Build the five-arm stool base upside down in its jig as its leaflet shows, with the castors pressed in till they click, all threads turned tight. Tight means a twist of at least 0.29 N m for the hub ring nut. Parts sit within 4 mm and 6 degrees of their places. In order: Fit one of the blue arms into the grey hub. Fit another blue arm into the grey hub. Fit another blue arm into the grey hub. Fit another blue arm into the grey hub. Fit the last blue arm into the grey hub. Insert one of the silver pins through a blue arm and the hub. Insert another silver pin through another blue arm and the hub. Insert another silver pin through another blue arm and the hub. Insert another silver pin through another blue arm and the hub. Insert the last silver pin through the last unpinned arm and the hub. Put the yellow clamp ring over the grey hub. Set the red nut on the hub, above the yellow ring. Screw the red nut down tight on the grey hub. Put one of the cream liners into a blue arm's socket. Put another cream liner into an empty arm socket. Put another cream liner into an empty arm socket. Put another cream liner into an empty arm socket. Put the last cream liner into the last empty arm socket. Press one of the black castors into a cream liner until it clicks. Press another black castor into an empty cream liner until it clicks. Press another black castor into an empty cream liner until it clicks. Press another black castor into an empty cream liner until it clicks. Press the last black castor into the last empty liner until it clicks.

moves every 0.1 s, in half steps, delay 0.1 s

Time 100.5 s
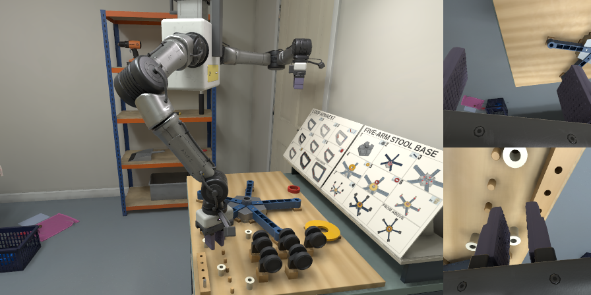C517 R491627416500600500417500444020e447513427 L587529584500600500480500402094e575497664

R475504413
R480508431
R486512459
R493516483
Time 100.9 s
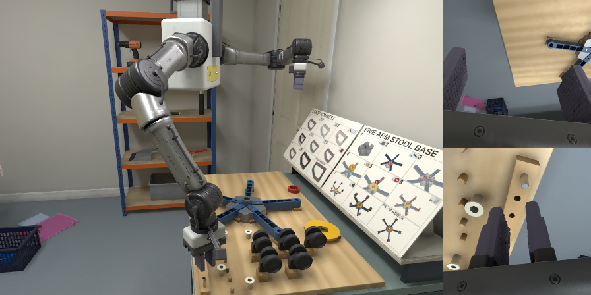C517 R486629399500600500417500444020e447518428 L587529584500600500480500402094e575497664

R501514497
R501508502
hold
hold
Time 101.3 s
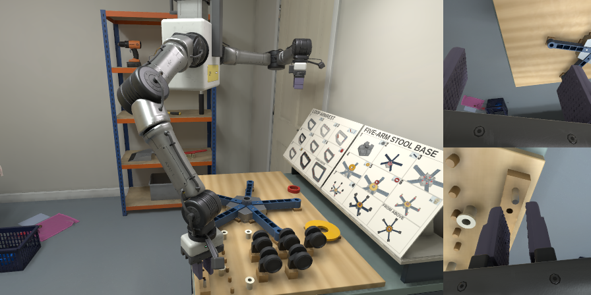C517 R486631398500600500417500444020e447520429 L587529584500600500480500402094e575497664

hold
R502510499
R502520499
R503526501
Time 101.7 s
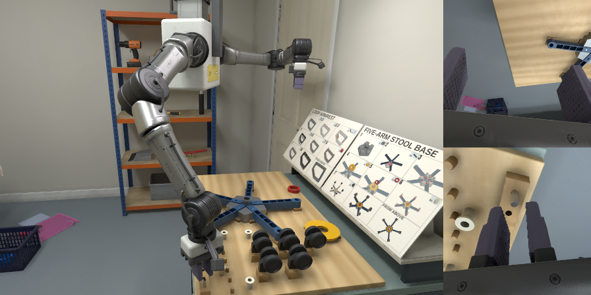C517 R486633397500600500417500444020e447522430 L587529584500600500480500402094e575497664

R501524502
hold
hold
hold
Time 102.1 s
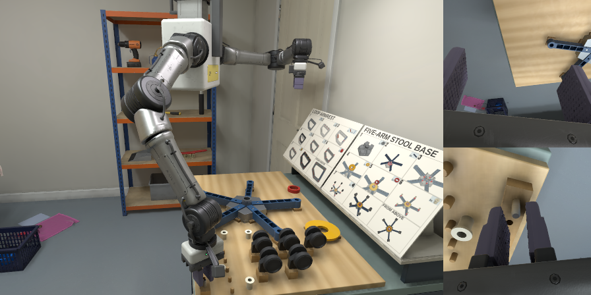C517 R486636398500600500417500444020e448526431 L587529584500600500480500402094e575497664

hold
R500502500500500500480
hold
R500500500
hold
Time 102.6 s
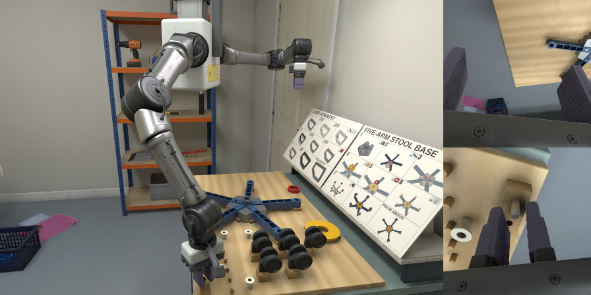C517 R486636398500600500417500444012e448526431 L587529584500600500480500402094e575497664

hold
hold
hold
hold
R500496500
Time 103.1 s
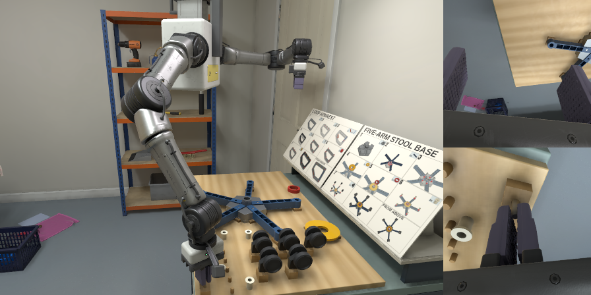C517 R486636398500600500417500444006e448526431 L587529584500600500480500402094e575497664

R500484500
R500468500
R502444506
R505426518
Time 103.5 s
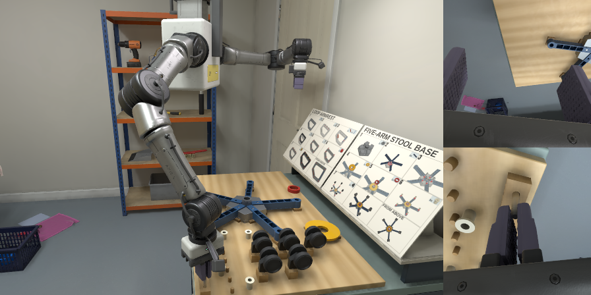C517 R486629398500600500417500444006e447518429 L587529584500600500480500402094e575497664

R510424544
R517434571
R520452590
R523468598
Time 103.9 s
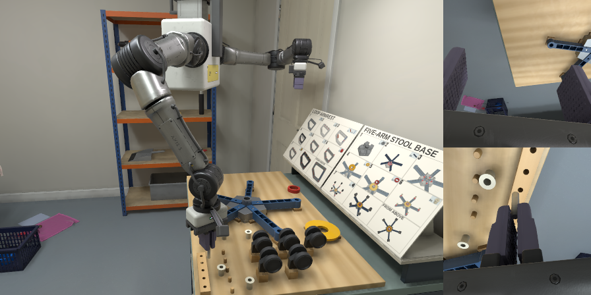C517 R489615412500600500417500444006e448499424 L587529584500600500480500402094e575497664

R524482602
R525490604
R525498604
R524504602
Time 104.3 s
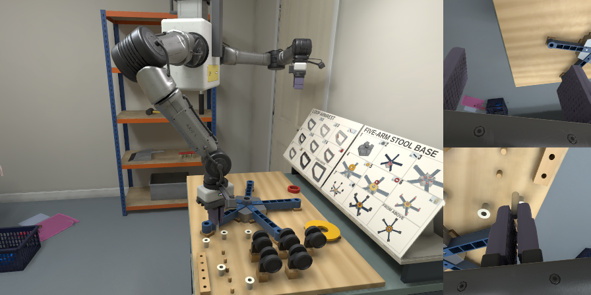C517 R494612434500600500417500444006e448499424 L587529584500600500480500402094e575497664

R524508602
R525508601
R526510603
R524512602
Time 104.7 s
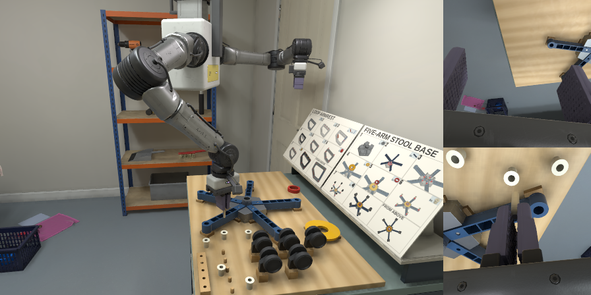C517 R500614456500600500417500444006e447513427 L587529584500600500480500402094e575497664

R524514602e492594532
R524514602
R522514604
R525512601
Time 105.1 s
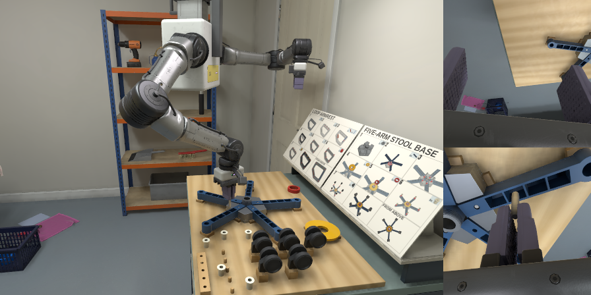C517 R505617479500600500417500444006e447533435 L587529584500600500480500402094e575497664

R525514601
R523516598
R519518581
R513516559
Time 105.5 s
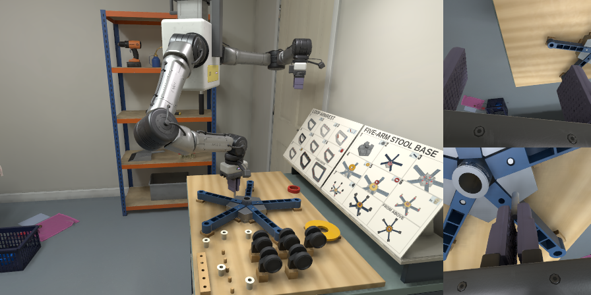C517 R510620499500600500417500444006e451552447 L587529585500600500480500402094e575497664

R506518530
R501518509
R500512500
hold
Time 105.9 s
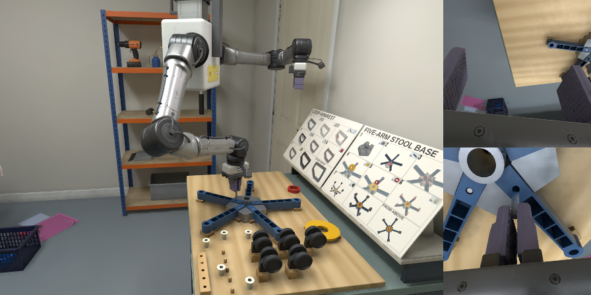C517 R511624503500600500417500444006e452556450 L587529584500600500480500402094e575497664

hold
hold
R499504498501500502500
R501510497504500502500
R502514499504500502500
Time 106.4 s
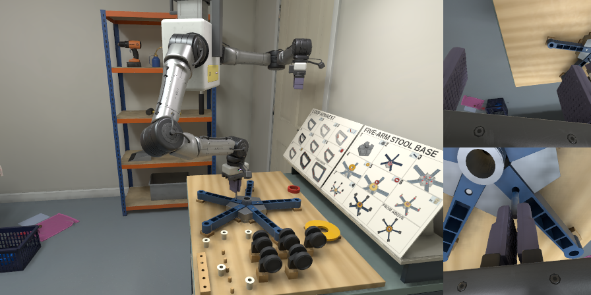C517 R511624503499600501417500444006e452556450 L587529584500600500480500402094e575497664

R500518500
R500524500
R500528500
R500526500
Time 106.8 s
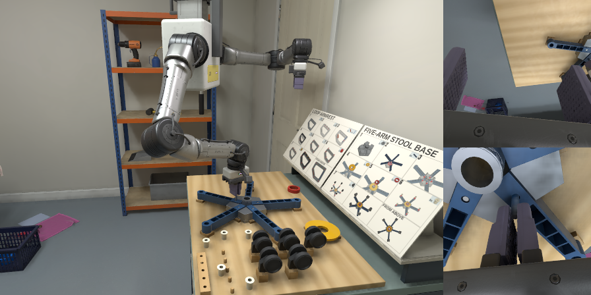C517 R511629503498600502417500444006e453557452 L587529584500600500480500402094e575497664

R500520500
R500514500
R500510500
R500506500
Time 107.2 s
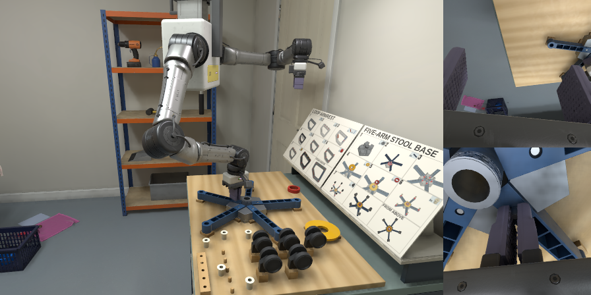C517 R511633503498600502417500444006e453558453 L587529584500600500480500402094e575497664

hold
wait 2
R500500500500500500540
R500500500500500500540
R500500500500500500540
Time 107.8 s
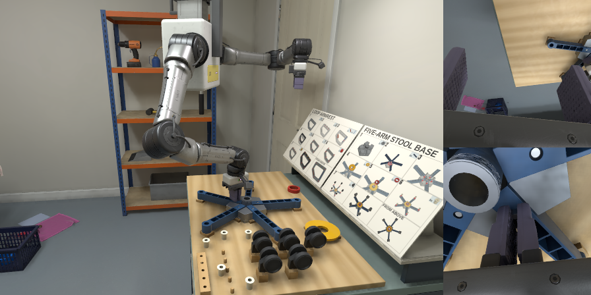C517 R511634503498600502417500444006e453558453 L587529584500600500480500402094e575497664

R500500500500500500540
R500500500500500500540
R500500500500500500537
hold
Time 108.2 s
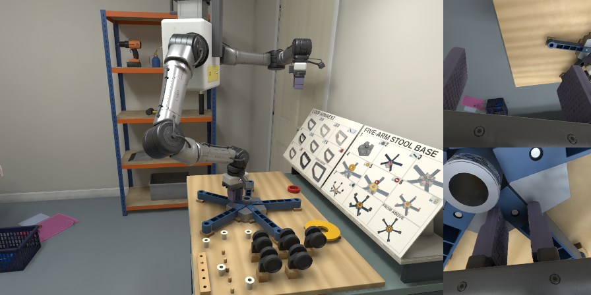C517 R511634503498600502417500444033e453558453 L587529584500600500480500402094e575497664

hold
hold
hold
hold
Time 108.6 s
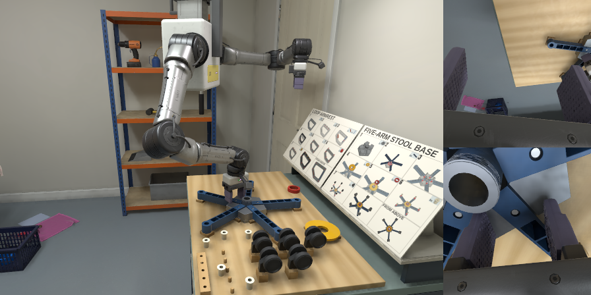C517 R511634503498600502417500444052e453558453 L587529584500600500480500402094e575497664

hold
R500490500
R500476500
R513456494497496499500
R533436485492492496500e516486484
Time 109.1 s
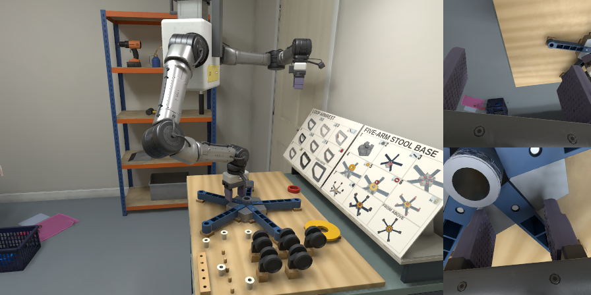C517 R511630503499600502418500443052e454557451 L587529584500600500480500402094e575497664

R561434473489488491500e530488487
R586454463484482487500
R601476456482480483500
R605492455482478483500
